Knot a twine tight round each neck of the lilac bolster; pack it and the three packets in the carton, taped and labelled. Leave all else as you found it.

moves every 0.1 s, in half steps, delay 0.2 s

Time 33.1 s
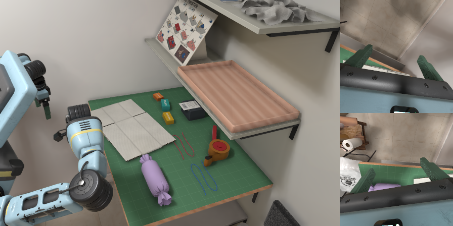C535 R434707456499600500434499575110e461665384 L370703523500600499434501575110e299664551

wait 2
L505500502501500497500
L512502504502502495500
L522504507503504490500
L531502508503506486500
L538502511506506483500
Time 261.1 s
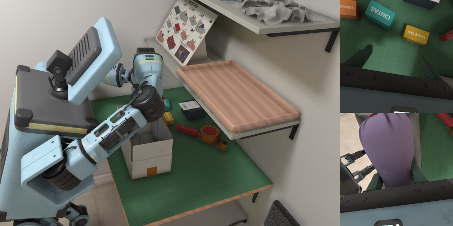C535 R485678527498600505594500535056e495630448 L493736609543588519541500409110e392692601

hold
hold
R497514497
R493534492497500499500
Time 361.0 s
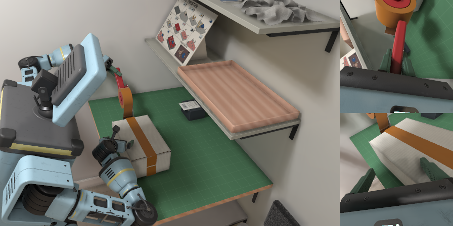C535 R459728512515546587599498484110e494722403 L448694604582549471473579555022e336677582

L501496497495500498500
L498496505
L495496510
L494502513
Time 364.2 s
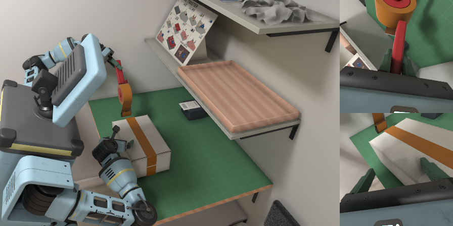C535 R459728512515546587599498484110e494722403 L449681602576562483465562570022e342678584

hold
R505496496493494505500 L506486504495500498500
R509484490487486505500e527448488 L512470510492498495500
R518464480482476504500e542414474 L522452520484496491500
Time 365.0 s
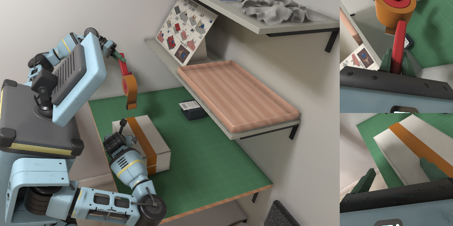C535 R463719506497558581600499505100e502706397 L454670606580555478467572561022e348676586

R530450402496464500460 L494540460459476515500
R529454406494466500460 L491548459459476517500
R528456413494468500460 L491548459459476517500
R521464430496474500471 L491550459458474518500
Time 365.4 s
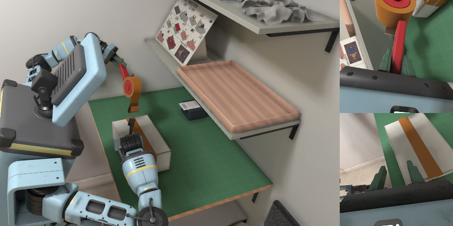C535 R470708485477563575595499530043e504691375 L454678599579557477450581530022e345677586

R514476452498482501500 L493548458458476518500e481510494
R507490474498490501500e493494481 L493548458458476518500e485512495
L491546459459476517500
R500498500 L491544459459476515500
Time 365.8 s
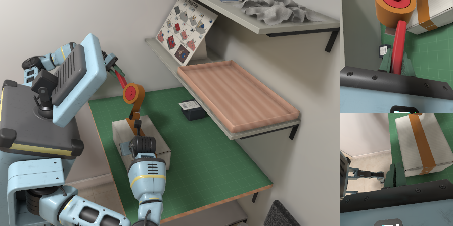C535 R474701472465564568589500545003e500688362 L452689590575561475436576495022e340678584

L491550459457476516500
R500500500 L493546458457474516500
L493546458458476518500
L493546458459476517500
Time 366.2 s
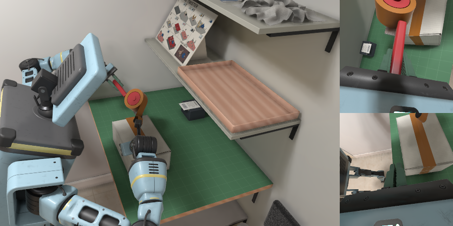C535 R474701472465565568589500546003e500687361 L451700581572563471431561461022e337680582

L491546459459476515500
L491544459461476515500
L492542460462478514500
L495532470469484509500
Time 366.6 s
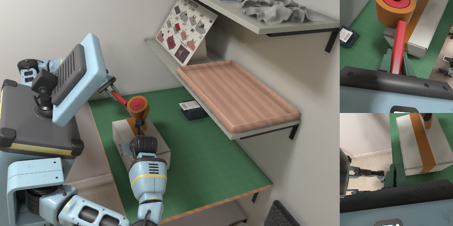C535 R474701472465565568589500546003e500687361 L449711572569563466435535433022e335680581

L498518482481490505500
L498506490490494502500
hold
hold
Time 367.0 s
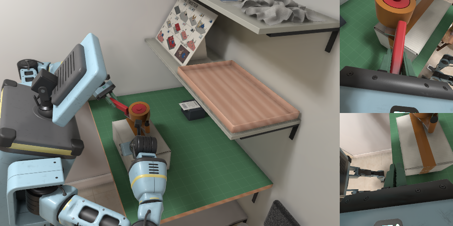C535 R474701472465565568589500546003e500687361 L448717567568563463441517421022e334680581

L500498500498502494500
hold
hold
hold
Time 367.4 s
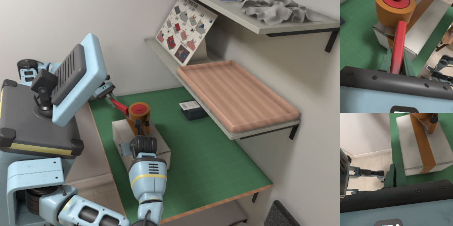C535 R474701472465565568589500546003e500687361 L448717567568563462441517421022e334680581

hold
L499496498
L499494498
hold
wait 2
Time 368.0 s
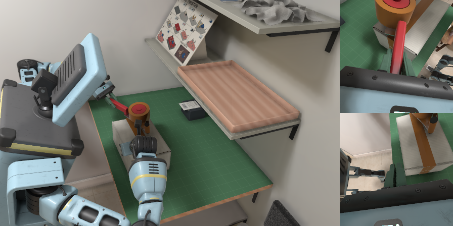C535 R474701472465565568589500546003e500687361 L448717567568563462441517421022e333680581

B502500499
B510501496
B523502491
B536503485
B547504480
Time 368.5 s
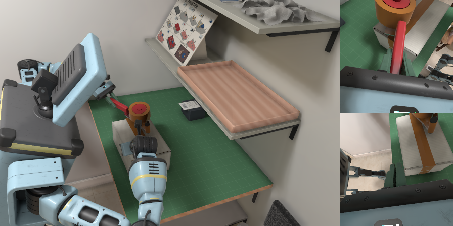C535 R475701472465565568589500545003e501687361 L449717567568563462441517421022e335680582

B556505477
B560505476
B561504475
B559504475
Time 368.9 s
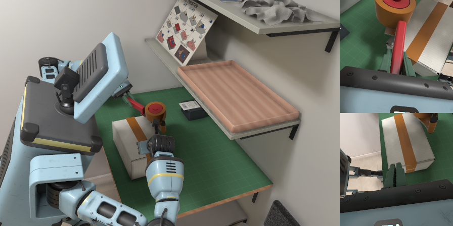C535 R494701476469565570592500540003e513687364 L474717572566563458436517425022e360680593

B555504477
B547504480
L497496499498500494500 B536503485
B524502490
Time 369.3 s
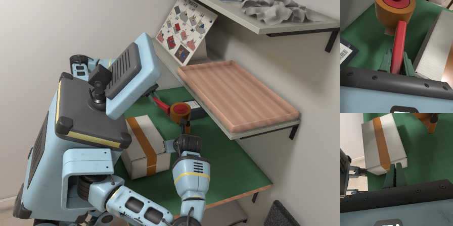C535 R520701479474565572594500533003e531687366 L507717577562563453431517430022e395680606

B510501496
hold
hold
hold
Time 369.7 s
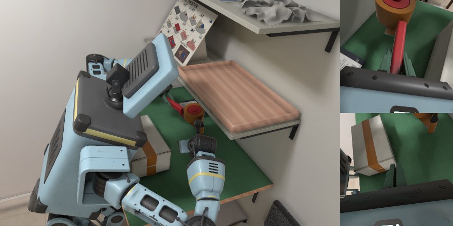C535 R532701480477565573595501530003e538687366 L522718578561562451429517432022e411680611

hold
hold
hold
hold
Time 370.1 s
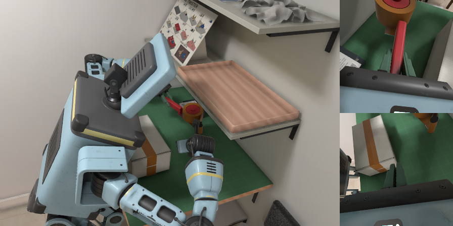C535 R531701480477565573595500530003e538687366 L521717578561562451429517432022e410680611

R500504500e501512502 L498502501
R500518500e503548509 L500518500497500499500e502494499
R500536500499500503500e508582516 L500534500e504494500
R500548500e509596518 L499546498e506502500
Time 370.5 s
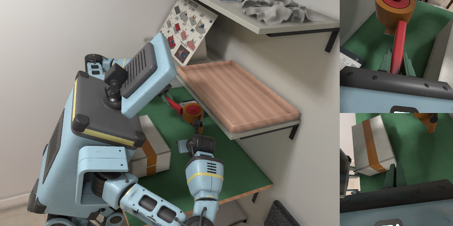C535 R531701480477565573595500530003e538688366 L521718578561562451429517432022e410680611

R500550500e507594519 L499544498e506506498
R498544501e504584518 L501538497e506508498
R498534501e504572518 L502528499e505506496
R498522501501500497500e508562521 L502516499e502502495
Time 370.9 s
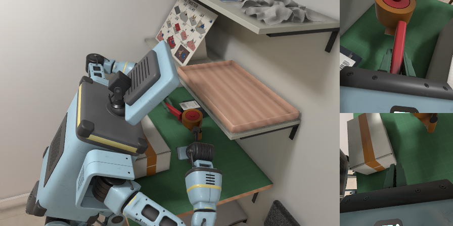C535 R531711480476565572595501530003e539707370 L521728578561563451428516432022e411680611

Re506542517 Le502496495
R497498499 L499494498498500494500
L500494500
hold
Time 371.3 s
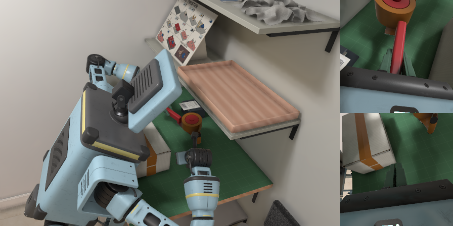C535 R531717480477565573595500530003e540721374 L521733578561563451428516432022e412680610

hold
L515500494497504499500
L533504490497510499500
L559510487496520500500
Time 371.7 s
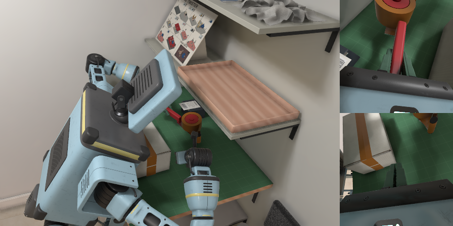C535 R531716480477565573595500530003e540720374 L521732578562562451429518432022e412680610

L581514483496528500500
L593516481494532500500
L597516479494532500500
L598518477494532500500
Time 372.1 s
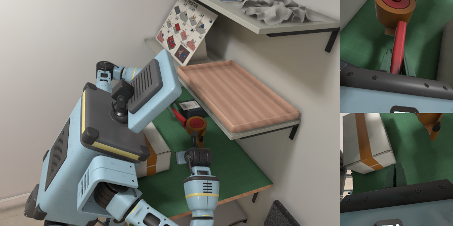C535 R531716480477565573595500530003e540720374 L532735576552564443419515443022e427695615

L598520477494532500500
L594526478494530502500
L590530477494528502500
R500500500 L578530480494524502500
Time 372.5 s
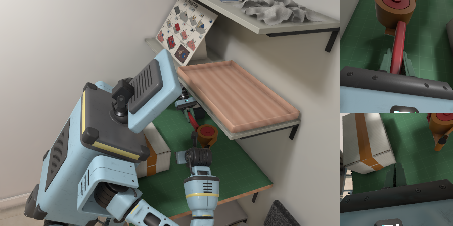C535 R531716480477565573595500530003e540720374 L553740571533564430407511466022e459716611

L565528485497520503500
L558528489497518503500
L545528490494514502500
L531530493495508504500
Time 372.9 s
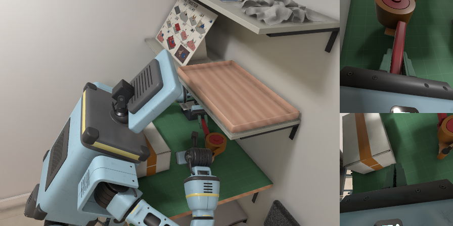C535 R531716480477565573595500530003e540720374 L570747567515564425401506485022e486719598

L515530499497504503500
L504528499497502503500
L500522500
L500518500501500504528
